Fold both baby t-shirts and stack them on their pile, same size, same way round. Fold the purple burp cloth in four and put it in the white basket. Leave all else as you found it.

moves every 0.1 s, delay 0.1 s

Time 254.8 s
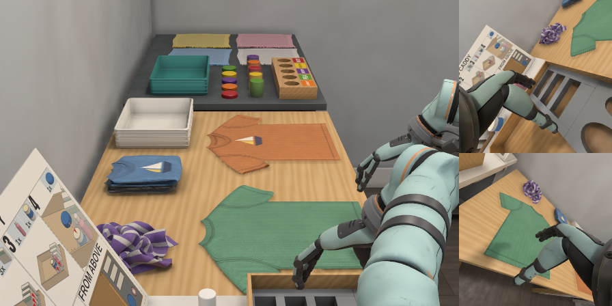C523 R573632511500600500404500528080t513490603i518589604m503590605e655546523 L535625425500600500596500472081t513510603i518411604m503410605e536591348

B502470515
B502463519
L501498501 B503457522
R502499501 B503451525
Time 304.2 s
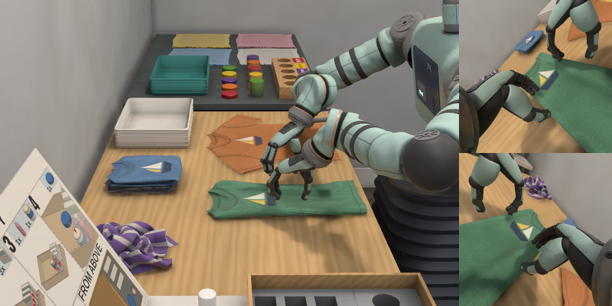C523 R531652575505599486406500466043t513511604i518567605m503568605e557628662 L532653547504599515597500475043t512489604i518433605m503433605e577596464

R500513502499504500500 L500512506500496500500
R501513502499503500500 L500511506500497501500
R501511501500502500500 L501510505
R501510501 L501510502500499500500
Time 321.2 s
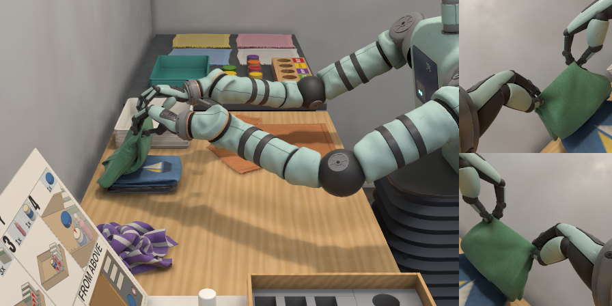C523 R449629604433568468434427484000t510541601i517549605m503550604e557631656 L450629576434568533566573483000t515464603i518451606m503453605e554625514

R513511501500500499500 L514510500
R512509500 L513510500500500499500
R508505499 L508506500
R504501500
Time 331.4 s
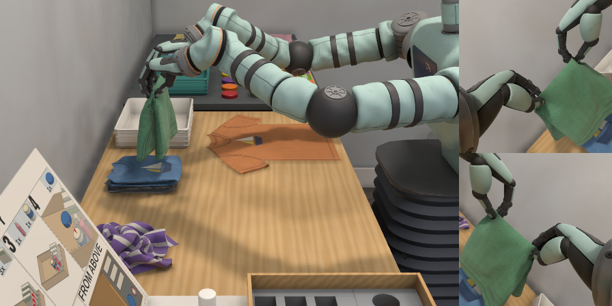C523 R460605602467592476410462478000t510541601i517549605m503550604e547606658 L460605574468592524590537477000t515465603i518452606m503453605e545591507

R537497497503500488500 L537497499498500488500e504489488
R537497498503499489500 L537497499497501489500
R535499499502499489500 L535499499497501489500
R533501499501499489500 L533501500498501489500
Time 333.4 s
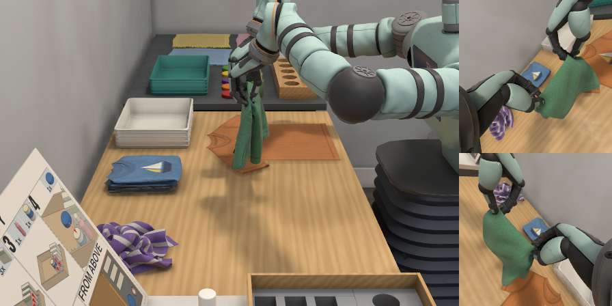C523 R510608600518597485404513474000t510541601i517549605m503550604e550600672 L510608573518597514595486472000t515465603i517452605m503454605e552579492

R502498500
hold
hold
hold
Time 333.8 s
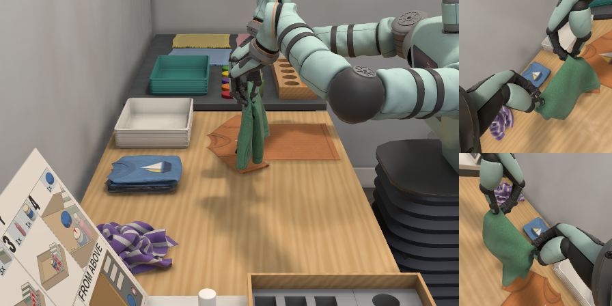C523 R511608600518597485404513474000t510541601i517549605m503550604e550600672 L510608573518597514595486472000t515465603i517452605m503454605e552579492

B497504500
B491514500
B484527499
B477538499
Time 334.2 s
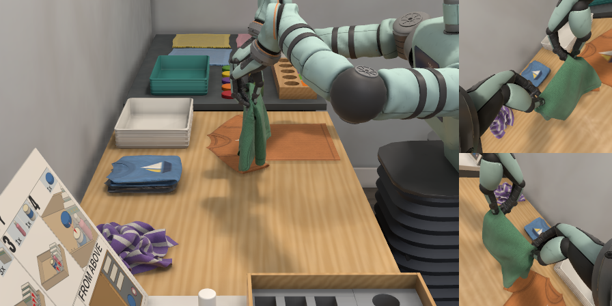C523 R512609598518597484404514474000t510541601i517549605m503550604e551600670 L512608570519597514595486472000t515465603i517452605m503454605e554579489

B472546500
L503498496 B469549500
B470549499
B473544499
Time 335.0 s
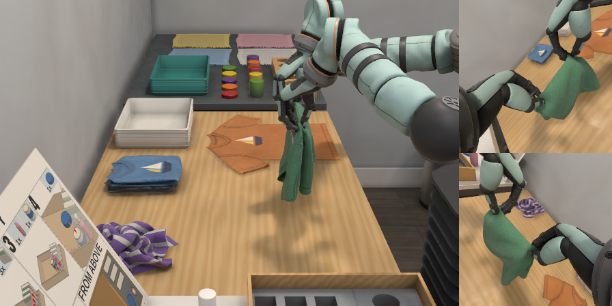C523 R535608561517597486404513474000t510541601i517549605m503550604e573600635 L534608533518597515595486472000t515465603i517452605m503454605e574579455

hold
hold
hold
hold
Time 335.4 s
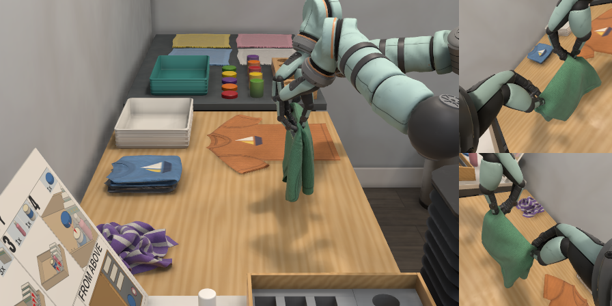C523 R534608563518597485404514474000t510541601i517549605m503550604e574600634 L533608535519597514595486472000t515465603i517452605m503454605e575579454

hold
hold
hold
hold
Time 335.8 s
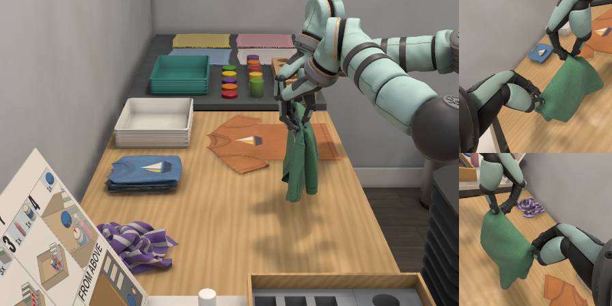C523 R534608562518597485404513474000t510541601i517549605m503550604e574600634 L534608534518597514595486472000t515465603i517452605m503454605e575579453

hold
hold
hold
hold
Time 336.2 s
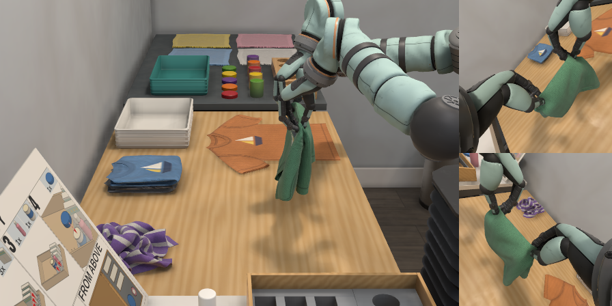C523 R534608562518597485404513474000t510541601i517549605m503550604e574600634 L534608534518597514595486472000t515465603i517452605m503454605e575579453

hold
hold
hold
hold
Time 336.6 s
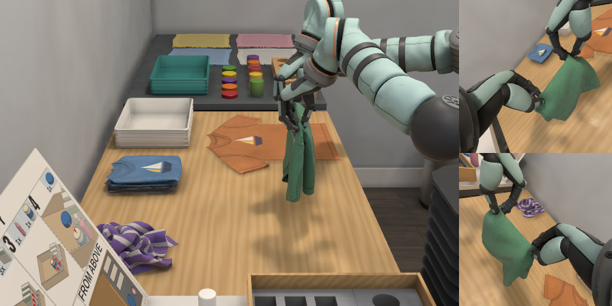C523 R534608562518597485404513474000t510541601i517549605m503550604e574600634 L534608534518597514595486472000t515465603i517452605m503454605e575579453

hold
hold
hold
hold
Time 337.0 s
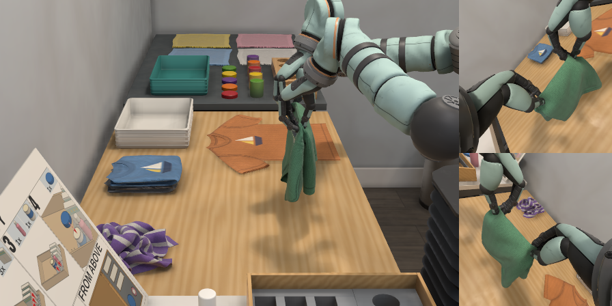C523 R534608562518597485404513474000t510541601i517549605m503550604e574600634 L534608534518597514595486472000t515465603i517452605m503454605e575579453

hold
hold
hold
hold
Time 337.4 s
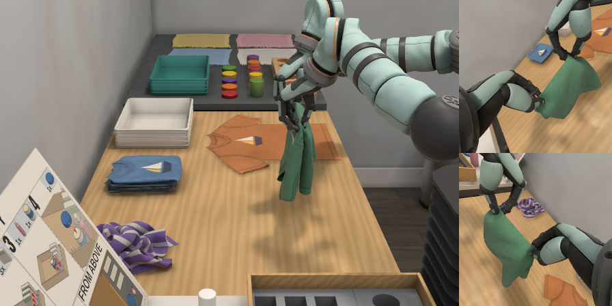C523 R534608562518597485404513474000t510541601i517549605m503550604e574600634 L534608534518597514595486472000t515465603i517452605m503454605e575579453

hold
hold
hold
hold
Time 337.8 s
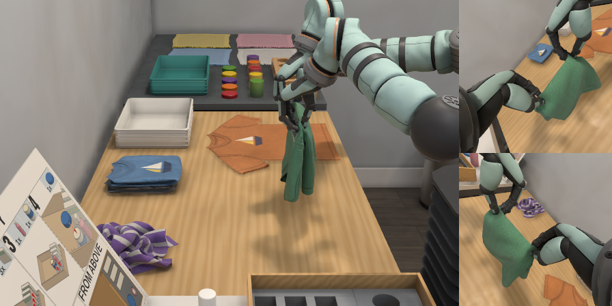C523 R534608562518597485404513474000t510541601i517549605m503550604e574600634 L534608534518597514595486472000t515465603i517452605m503454605e575579453

hold
hold
hold
hold
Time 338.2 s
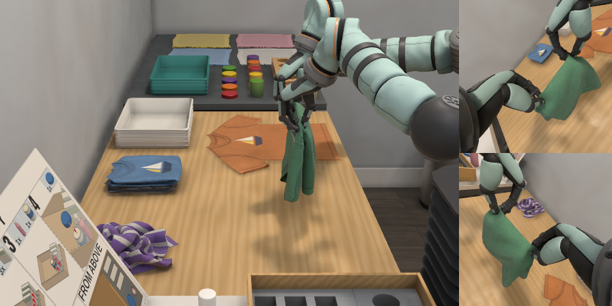C523 R534608562518597485404513474000t510541601i517549605m503550604e574600634 L534608534518597514595486472000t515465603i517452605m503454605e575579453

hold
hold
hold
hold
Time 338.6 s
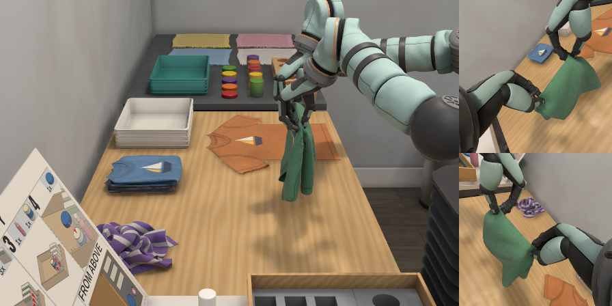C523 R534608562518597485404513474000t510541601i517549605m503550604e574600634 L534608534518597514595486472000t515465603i517452605m503454605e575579453

hold
hold
hold
hold
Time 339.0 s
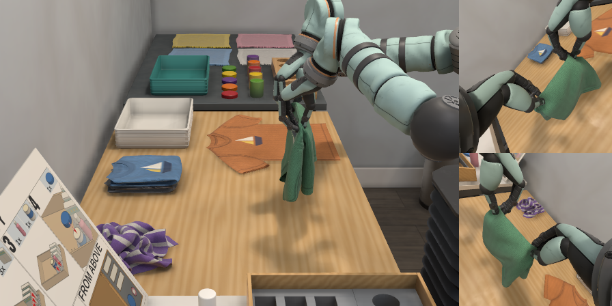C523 R534608562518597485404513474000t510541601i517549605m503550604e574600634 L534608534518597514595486472000t515465603i517452605m503454605e575579453

R514503500500500497500 L514503500500500497500
R527507499500499495500 L528507499500500495500
R533508499500499494500 L533508499500501494500
R533508500501499493500 L533508499499501493500
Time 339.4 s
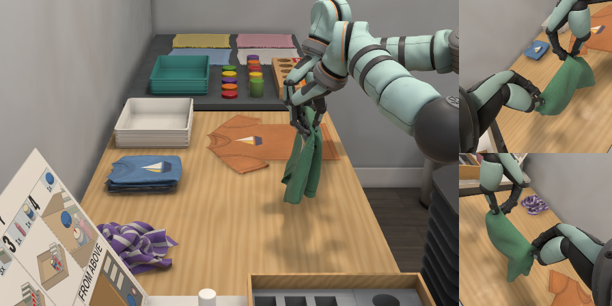C523 R542610562522596485405518473000t510541601i517549605m503550604e575600636 L541610534523596514594482472000t515465603i517452605m503454605e576578451

R532508500501499493500e503501506 L532508500499500493500
R530508499500499493500 L530508500500500493500
R525507499500500493500 L525508500500501494500
R519506500501500494500 L519507499499501495500
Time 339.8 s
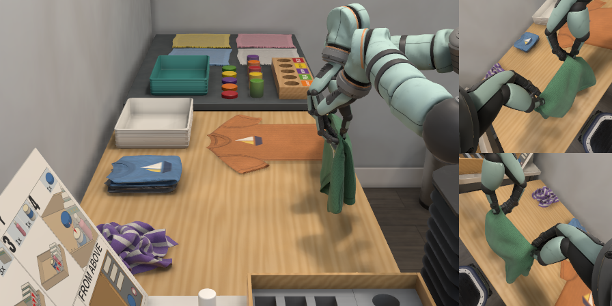C523 R555615561532594486408527473000t510541601i517549605m503550604e576599640 L555615534532594514592473471000t515465603i517452605m503454605e578578449

R516506500501499495500 L516506499499500495500
R516506500500499495500 L516506500499500495500
R516506500501499495500 L516506500499501495500
R515506500501499496500 L515506500499501495500
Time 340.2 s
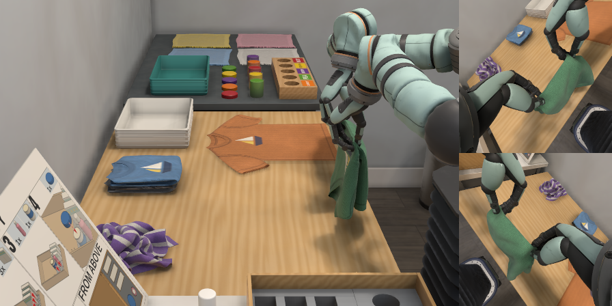C523 R562618561539591487410534472000t510541601i517549605m503550604e577599641 L562618533539591512589466471000t515465603i517452605m503454605e579578448

R507507500501500497500e501509499 L507508500499500496500
R497509500501500497500 L497509501499500497500
R492510500501500497500 L492509500
R492509500500500498500 L492509500500500498500
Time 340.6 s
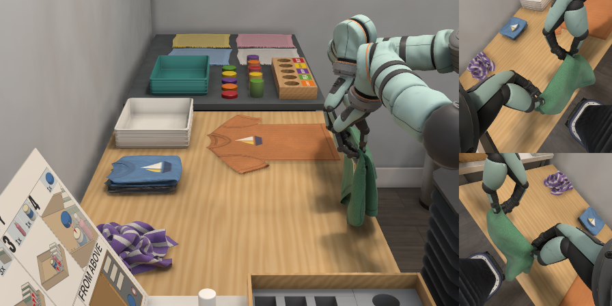C523 R564622561544589489412539472000t510541601i517549605m503550604e577601641 L563622534544589511587460471000t515465603i517452605m503454605e578579448

R491508500500500499500 L491509500
R489508501500500499500 L489508500499500499500
R488508500501500499500 L488508500
R487508500 L487508500500500499500e497513504
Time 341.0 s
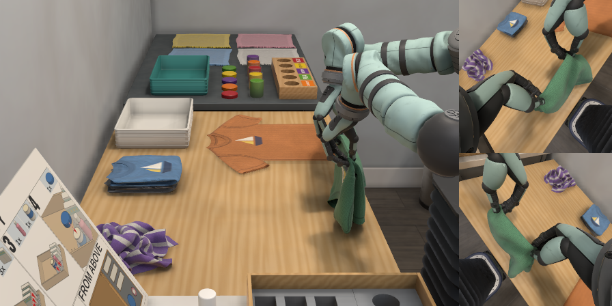C523 R559626561546588489413542472000t510541601i517549605m503550604e578605640 L559626534546588510586458471000t515465603i517452605m503454605e577583449

R487508500500500499500 L487508500
R487508500 L487508500
R488508500500500500500 L488508500499500499500
R488508501501500500500e500512492 L488508500
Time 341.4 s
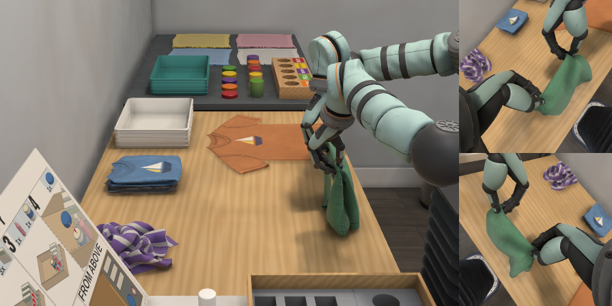C523 R553631561547587489414543472000t510541601i517549605m503550604e578608638 L552631534548587510585457471000t515465603i517452605m503454605e576587451

R488509501501500499500 L487509500
R487510500 L487510500500500500500
R487510499 L487510500500500499500
R487511500500500500500 L487510500
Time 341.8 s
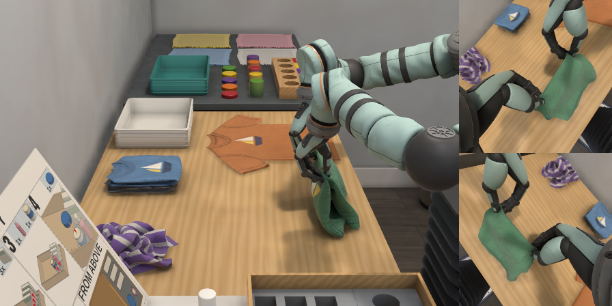C523 R547635561549587490415545473000t510541601i517549605m503550604e577612635 L546635534549587509585455471000t515465603i517452605m503454605e575591454

R487511501500500499500 L488511500
R487510500 L488511499499500500500
R487509500 L487510500499500499500
R488510500501501500500 L487510500
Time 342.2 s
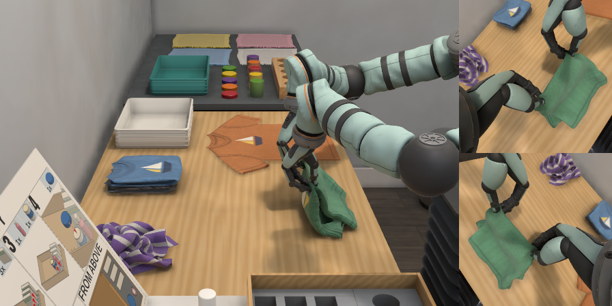C523 R540641561550586490416546473000t510541601i517549605m503550604e577616632 L540641534550586508584454472000t515465603i517452605m503454605e573594456

R487510500501501499500 L487510500
R487510500 L487510499500500500500
R488509500500500500500 L488510500500500499500
R489509500500500500500 L489510500
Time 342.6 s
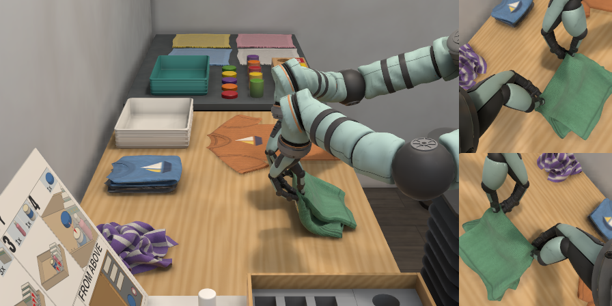C523 R534646561551585491416547474000t510541601i517549605m503550604e577617628 L534646534551585508583453472000t515465603i517452605m503454605e572597460

R489509501500500499500 L489509500499499500500
R489509501 L489509500499499499500
R489509500501500500500e499505486 L489509500
R489509500501500500500 L489509500
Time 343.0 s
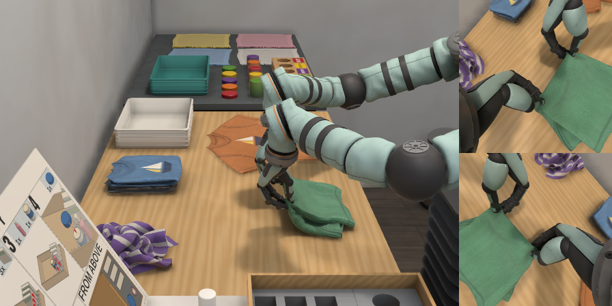C523 R529651561553585491417549474000t510541601i517549605m503550604e576619624 L529651534553584508583451473000t515465603i517452605m503454605e571600464

R490509500500500499500 L489509500500500500500
R490509500 L490509500500500499500
R491507500 L492507500
R493505500 L493506500
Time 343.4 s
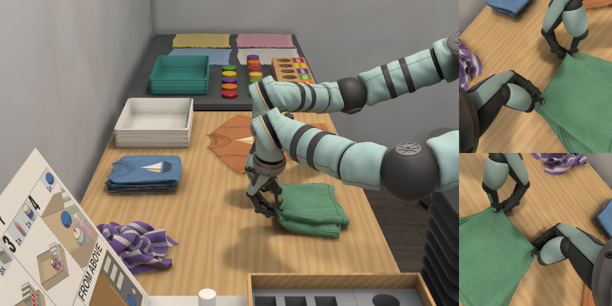C523 R524655561554584491418550474000t510541601i517549605m503550604e576620619 L523655534554584508582450473000t515465603i517452605m503454605e570603469

R494505500 L494505500
R494505501 L494505499
R494505501 L494505500
R495505500 L494505500
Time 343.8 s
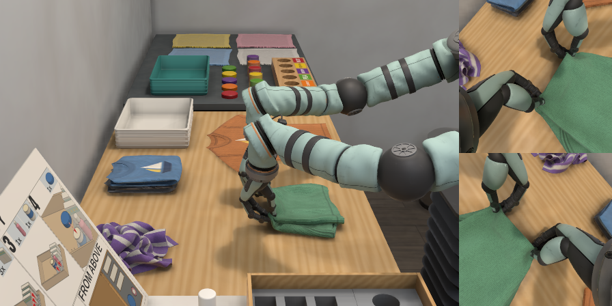C523 R520658562554584491417550474000t510541601i517549605m503550604e575620616 L520658534554584508582450473000t515465603i517452605m503454605e570604472

R497502500
hold
hold
hold
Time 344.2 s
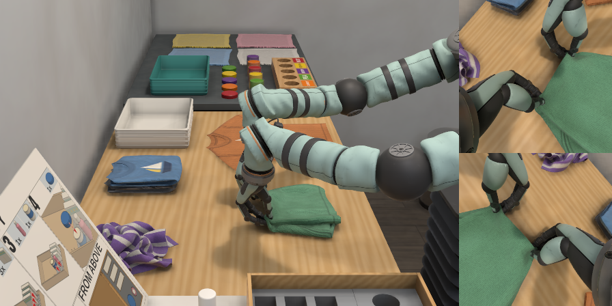C523 R519660561554584491417550474000t510541601i517549605m503550604e575620614 L519660534554584508582450473000t515465603i517452605m503454605e570605474

hold
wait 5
R502498501
R503497501t506517491i499482492m501491497 L503497499t502474486i499520490m501509495
R504497501t504501499i500493497m501497499 Lt500492496i500507497m501500499
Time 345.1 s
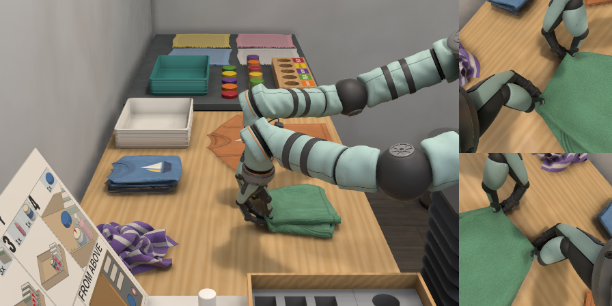C523 R519660562553584491417550474000t510541601i518549605m503550604e575620615 L519660534554584508582450473000t515465603i517452605m503454605e570605474

R504497501t502489503i499501500m501500500 L504497499t498503500i500501499m501498500
R504497501t501480504i498509501m500507501 L504497499t498511501i500493500m501491500
R503497501t502478503i498511500m500510500 L503497499t498516501i500488500m501488500
R501498501t501486501m500507500 L501497500t498516500i500488500
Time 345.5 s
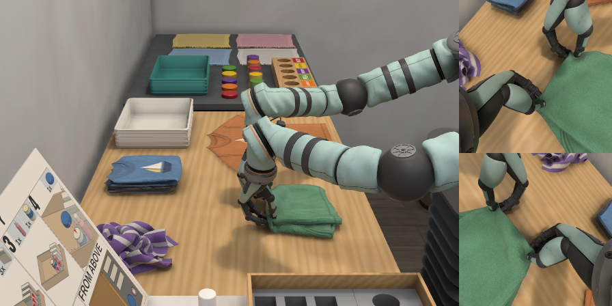C523 R520659562553584491417550474012t512528604i518553605m504553605e575620616 L520659533554584508582450473010t513471604i518449605m503449605e570605473

R498497500t500495500i499503500 L498497500t499507500i500495500m500495500
R495494500t500501500 L494494499t500501500m499500500
R491490501 L491490499t501497500m500501500
R489484501 L489485499i500501500m500501500
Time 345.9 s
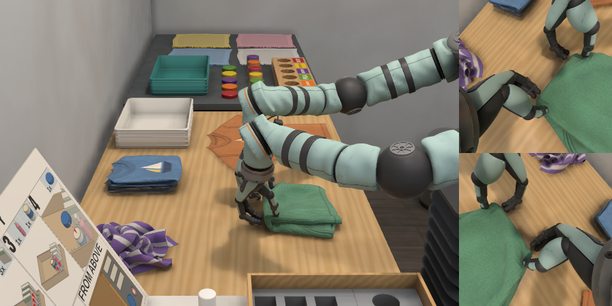C523 R518658562554584491417550474025t513520604i517558605m504558605e575619615 L518658533554584508582450473027t512481604i518441605m503442605e570604474

R490481502501500501500t500497500i500503500m500503500 L490481499499501502500t500503500i500497500m500497500
R500479504501500508500t500495500i500504500m500504500 L500479497499501508500i500496500m500495500
R512478506501500515500 L512478495499500515500t500504500i500496500m500496500
R518479508501499518500 L518479495499500518500
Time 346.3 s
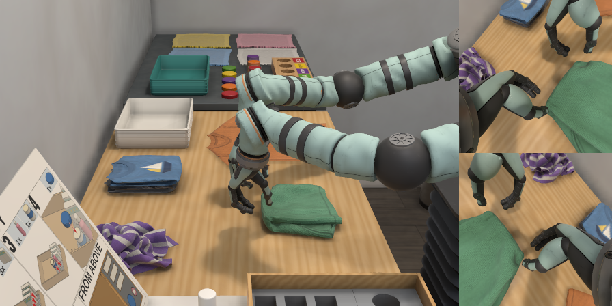C523 R515650563547588492414543474031t513518604i517561605m504561605e573615615 L515650532547588507586456473031t512482604i518439605m503439605e569600473

R520480507501499517500 L520480496499500517500
R523486506500500514500 L523486498500500514500
R525492504499501510500 L525492499501500510500
R526494503499501508500 L527494500501499508500
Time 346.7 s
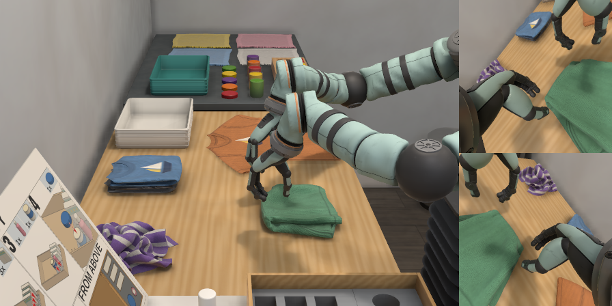C523 R524644566524597493406521474033t513516604i517562605m504562605e578620629 L523644531524597506594479473033t513483604i518438605m503438605e573597458

R528494503500501508500 L528494500501499508500
R528494503500501508500e512510514 L528495501500499508500
R528494503499501508500 L528494501500499508500
R527495503499501508500 L527494500501499508500
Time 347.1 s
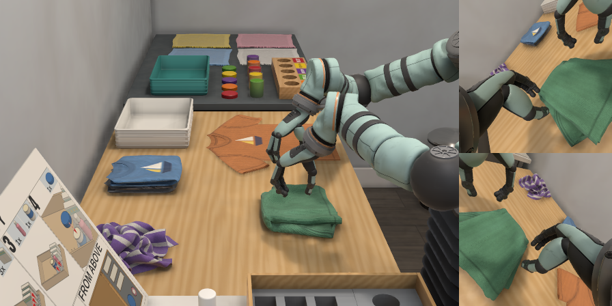C523 R535642567511599492403508476033t513516604i517562605m504562605e584623637 L535642531511599508596492474033t513483604i518438605m503438605e577597451

R525495504500500507500 L525495500501500507500
R516496502500500504500 L516497500500500504500
R506498500
hold
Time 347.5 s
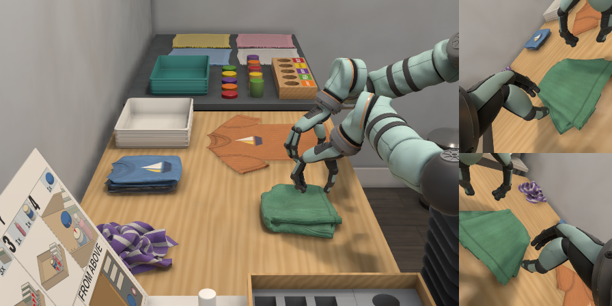C523 R543640568501600491403499477033t513516604i517562605m504562605e588626642 L543640531502600509597500475033t513483604i518438605m503438605e579597447

hold
L501498500
hold
hold
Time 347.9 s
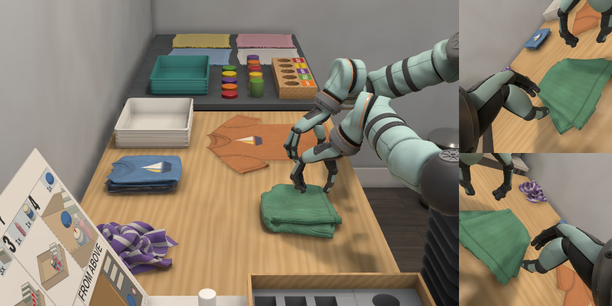C523 R543641568502600491403500477033t513516604i517562605m504562605e588626642 L542641531502600509597500475033t513483604i518438605m503438605e579597447

R500499500
hold
hold
hold
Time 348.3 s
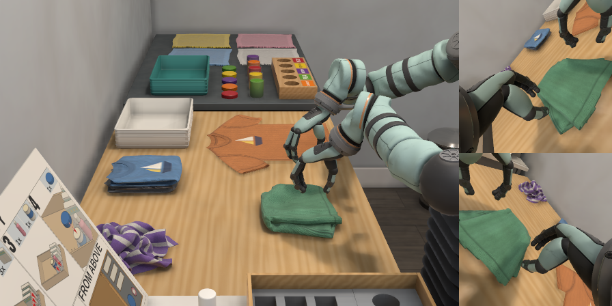C523 R543641568502600491403500477033t513516604i517562605m504562605e588626642 L542641531502600509597500475033t513483604i518438605m503438605e579597447

R503502501500493501500t500503500i500497500m500498500 L505502501500507501500t500497500i500502500m500503500
R506505503500486502500t500504499m500499500 L508505501499514502500t500496500m500501500
R507506503500484503500t501515497i500490498m500496499 L508507501500516503500t501485497i500509498m500505499
R506507503500483503500t500501500i500499499m500500501 L508507501500517503500t500500501i500501500m500501500
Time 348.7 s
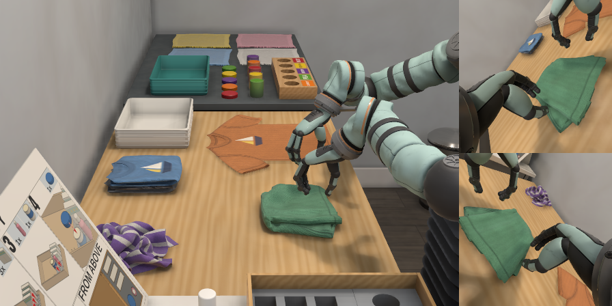C523 R544643569501600492407498464028t513519604i517559605m504561605e591627644 L544642531501600508593502462029t513481604i518439605m503439605e580598446

R505507503500483503500t501510498i500492498m500496499 L509507501500517502500t501490498i500507499m500505499
R505506503500484503500t499495502i500503501m500499501 L509507501500516502500t500505501i500498501m500500501
R506507503500484502500t500503500i500498500m500498500 L508507501500516502500
R506507503500484502500t499494501i500505501m500500501 L508506501500517502500t499506501
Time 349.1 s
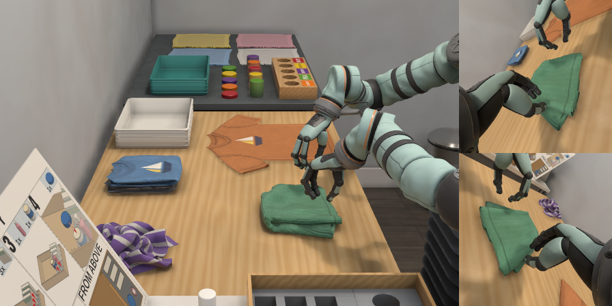C523 R546646570499600492419494441019t513524604i517555604m504558605e596630648 L548646531500600507580505440020t513475604i518444605m503442605e584601442

R506506502500483503500e510507504 L508506501500516503500
R506507503500483503500 L508507500500516503500
R506507503500484502500 L509507500500517502500
R506506503500484502500 L509507501500517502500
